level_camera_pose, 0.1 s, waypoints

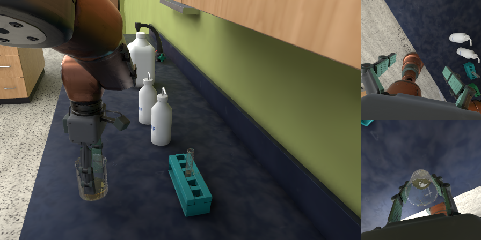R -183 448 518, 0 100 -1, 1 -1 -100, 68. L -385 91 936, 0 100 0, 87 0 -49, 138. Camera 508, 3 47 88, 100 -7 0
R454612379500600499501499400068 L404523484500600500587500451138

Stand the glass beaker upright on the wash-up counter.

R454613379500600499501499400059
